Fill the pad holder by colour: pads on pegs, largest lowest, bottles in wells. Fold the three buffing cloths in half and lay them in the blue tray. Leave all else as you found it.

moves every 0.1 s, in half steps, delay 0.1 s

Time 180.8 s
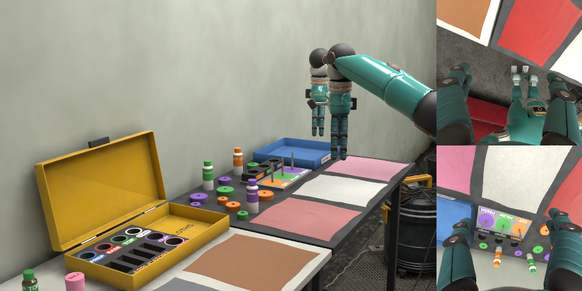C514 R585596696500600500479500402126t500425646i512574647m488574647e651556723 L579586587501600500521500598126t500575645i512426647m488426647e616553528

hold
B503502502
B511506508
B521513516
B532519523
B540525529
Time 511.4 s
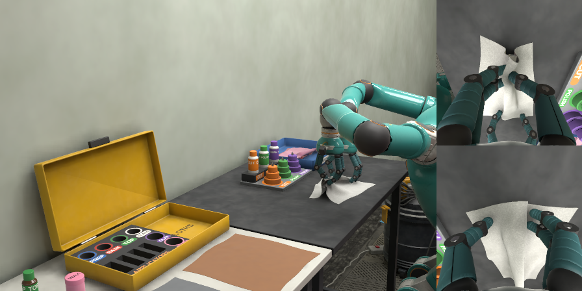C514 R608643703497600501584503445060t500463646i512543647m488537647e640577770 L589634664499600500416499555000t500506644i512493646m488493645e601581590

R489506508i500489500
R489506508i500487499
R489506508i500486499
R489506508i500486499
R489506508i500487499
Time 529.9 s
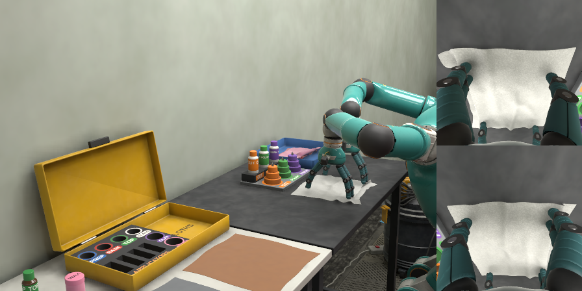C514 R610641702496600503583505445126t500426645i512573646m488573647e640575769 L589641663496600502416495555126t500574645i512428647m488428646e603582588

R504496496t500512500i500488500m500489500 L503498499498500495500t500488500i500510499m500512500
R504498497497500496500t500509500i500489500m500489500 L504498497497500496500t500491500i500511500m500511500
R507500495497500496500t500506500i500490500m500489500 L504498496497500496500t500494500i500511500m500510500
R506500496496500494500t500505500i500495500m500496500 L504498497497500496500t500495500i500505500m500505500
R506500496t500506500i500496500m500496500 L504500497497500496500t500495500i500504500m500505500
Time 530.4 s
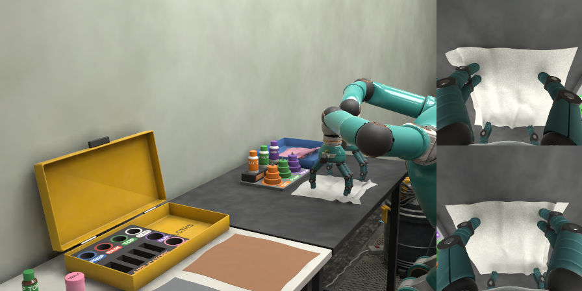C514 R611640701499600501583501445097t500441646i512555647m488556647e640576769 L590640663499600500416499555097t500558646i512445647m488444647e602582589

R506500496497500496500t500498500m500499500 L504500497497500496500t500503500i500502500
R507502495497500496500t500506501i500490500m500490500 L504502497498500495500t500494501i500511500m500510500
R506502496497500496500t500503500i500499500m500498500 L504502497496500494500t500497500i500501500m500501500
R506502496498500495500t500507500i500496500m500496500 L504502497t500491500i500505500m500505500
R506502496496500494500t500501499i500503500m500503500 L504502497497500496500t500500499i500496500m500496500
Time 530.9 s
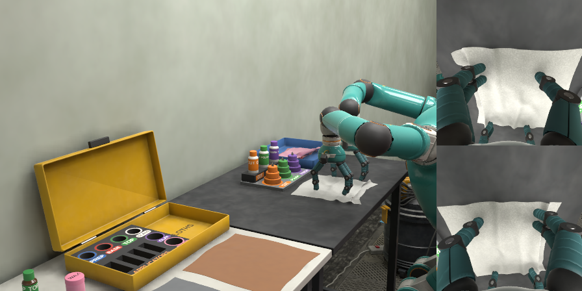C514 R613640700503600498584497445084t500447646i512548647m488548647e640577769 L591640662504600498416504555083t500553646i512453647m488453647e601581590

R504504496 L504504497497500496500
R504504496497500496500 L504504497496500496500
R506504496497500496500t500499500 L504506497t500501500
R503506499 L503508499
R500508500 L502508501
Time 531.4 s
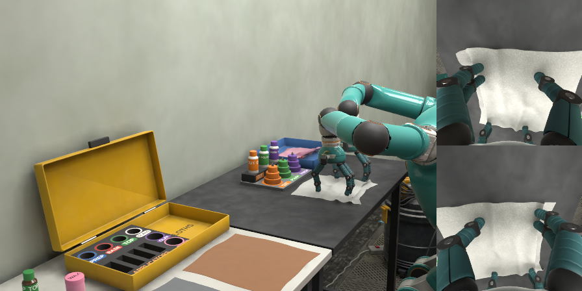C514 R614641699507600496583492445085t500448645i512550647m488551647e640578770 L592641661507600495417509555086t500552645i512449647m488449647e600581591

R500510500 L500508500
R500508500 L500506500
L500504500
R500506500
L500502500
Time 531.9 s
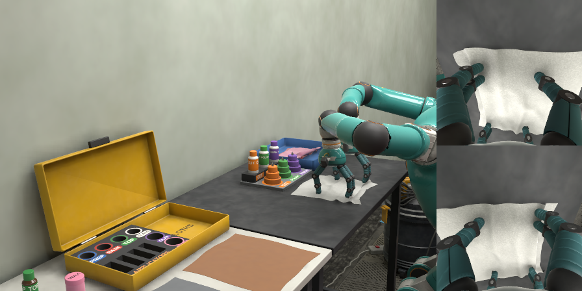C514 R614642699507600495583492445086t500448646i512550647m488551647e639579770 L592643661507600495417508555086t500552645i512449647m488449647e600581591

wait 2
L498502499
Rt500502500i500499500m500498500 L500504500t500498500
R503506499t500507500i500496500m500497500 L501504498t500494500i500503500m500503500
Rt500514500i500491500m500491500 L504504497t500496500
R504504497t500525498i500483499m500484499 L504502496499500497500t500493500i500504500m500504500
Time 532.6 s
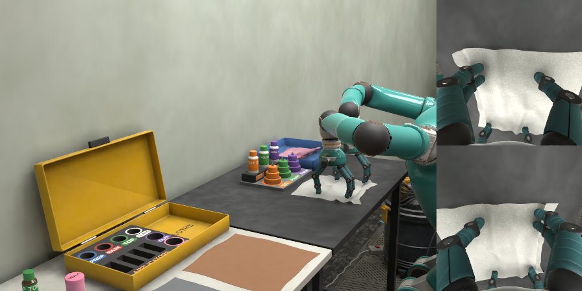C514 R614643699506600496583493445083t500448645i512548647m488549647e639579770 L592643661506600495417508555084t500552645i512450647m488450647e600581590

R507504495t500499500i500499500m500499500 L506502496t500484500i500510500m500510500
R509506496t500501500i500498500m500498500 L506504496t500498500i500501500m500501500
R506504496t500495500i500505500m500504500 L506504496t500491500i500507500m500507500
R503506499t500497501 L507504495t500502500i500501500m500501500
R504506497t500499501i500501500m500499500 Lt500492500i500508499m500508499
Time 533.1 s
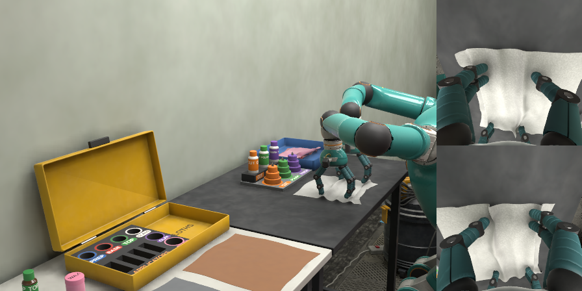C514 R616643698506600496583492445068t500457645i512542647m488542647e639579769 L593643661506600496417508555072t500546645i512458647m488457647e601581590

R504506497i500499500m500499500 L506504496t500481498i500515498m500515498
R504506497t500505500i500496500m500497500 L506504496t500478498i500516498m500516498
R505506498t500516498i500489499m500490499 L507504495t500478497i500516498m500516498
R506506496t500527495i500482497m500482497 L504502496t500506501i500492501m500493501
R507506495t500533492i500478496m500478496 L504500497t500513502i500488502
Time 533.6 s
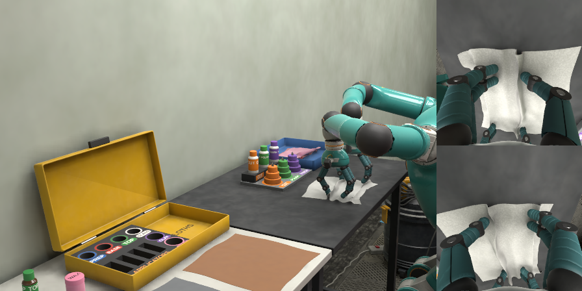C514 R617643697506600496583493445058t500461645i512536646m488536646e639579769 L595643660507600495417509555033t500526643i512476645m488475645e602582589

R506504496t500496501i500503501m500503501 L504500497t500511503i500493502m500493502
R504500497 L502502496t500511502i500497501m500496501
R503500499t500487504i500508502m500507502 L501504498t500507501i500501500m500501500
R501502498t500491502i500503500m500503500 L501504498e496512498
R500504500t500494502i500499500m500499500 L501504498t500503501m500501500
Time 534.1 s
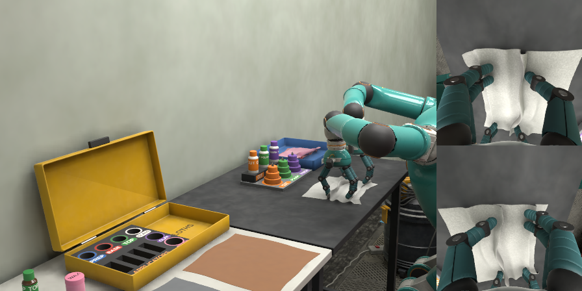C514 R618643696507600495583492445046t500470644i512533646m488533647e639579769 L596643659507600495417508555053t500536645i512465647m488466647e603582588

R503504499m500499500 L502504496t500494499i500505499m500504499e498520495
R503504499t500498501i500497500m500497500 L504504497t500485497i500510498m500510498e496524500
R503506499t500506499i500495499m500495499 L504504497t500476494i500516497m500516497e496522500
R503506499t500515497i500490498m500489498 L504502497t500473491i500519495m500519495e497516501
Rt500519495i500487497m500487497 Lt500507503i500495502m500495502e498512499
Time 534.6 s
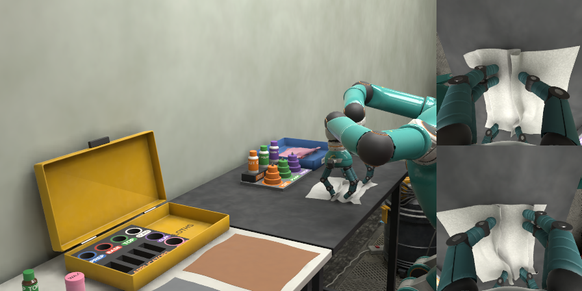C514 R619643696506600496583492445043t500469645i512529646m488529646e639579768 L597643658507600495417509555025t500519642i512478644m488478644e602587587

Rt500513497i500491499m500491499 Lt500516505i500489503
R501500498t500488503i500507502m500507502
Rt500484504 Lt500509502
Rt500487503 Lt500508502
Rt500490502 Lt500508502
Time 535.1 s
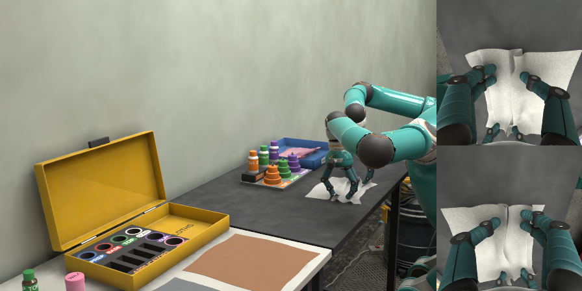C514 R620643695507600495583492445035t500475644i512528646m488528646e639579768 L597643658507600495417509555039t500527644i512471647m488470647e602589587

Rt500491502 Lt500508502
R497500501t500490502 L497500501t500509502
Rt500490502
Lt500508501
R499504502t500493501
hold
